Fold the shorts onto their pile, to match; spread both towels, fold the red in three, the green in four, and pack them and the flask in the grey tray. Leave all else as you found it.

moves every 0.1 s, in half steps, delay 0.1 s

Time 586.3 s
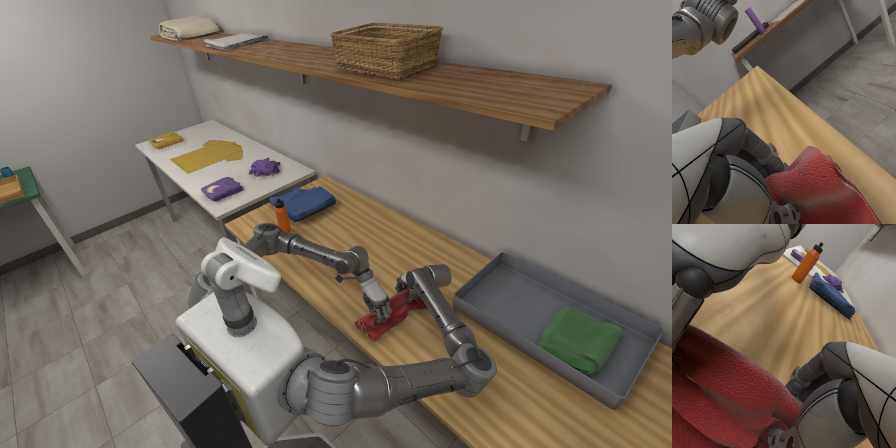C536 R541767495496600506442493581014t517540632i524570635m506571635r488566631e563719385 L511767474504600494442507581010t517459633i524433635m507432635r489434632e413707524

R502458500t502525489 L498460500t503474488
R502460500t502525489 L498462500t503473488m500510496
R500468500t502525489 L498468498t503473488
R498474500t502525489 L498476498t503473488i498518493
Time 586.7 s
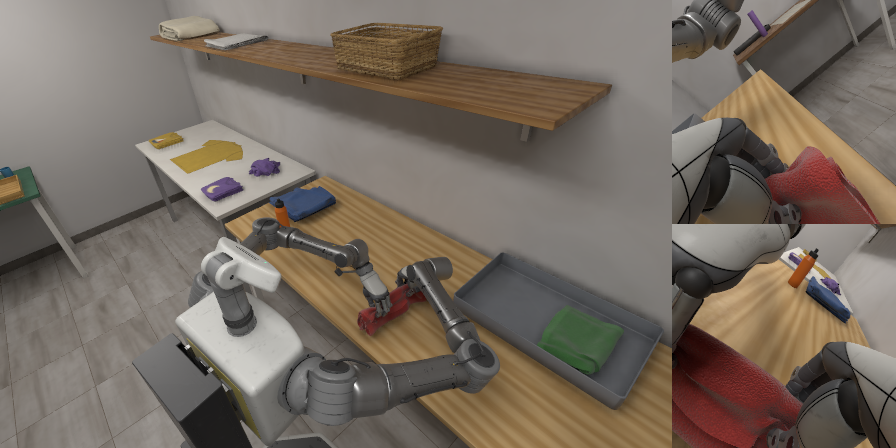C536 R542760495496600506442492581014t517540632i524570635m506571635r488566631e565715386 L511759474504600494442507581010t517459633i524433635m506432635r489435632e414702525

Rt502525489 L498488498t503473488
Rt502525489 Lt503473488
Rt502525489 Lt503473488
Rt502525489 Lt503473488
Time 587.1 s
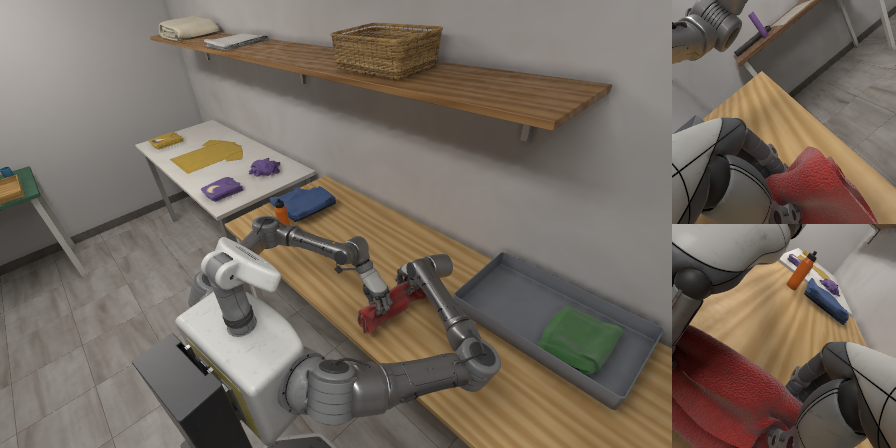C536 R541758495496600506442492581014t517540632i524570635m506571635r488566631e565713386 L511757474504600494442507581010t517459633i524433635m507432635r489435632e414700525

Rt502525489 Lt503473488
Rt502525489 Lt503473488
Rt502525489 Lt503473488
Rt502525489 Lt503473488
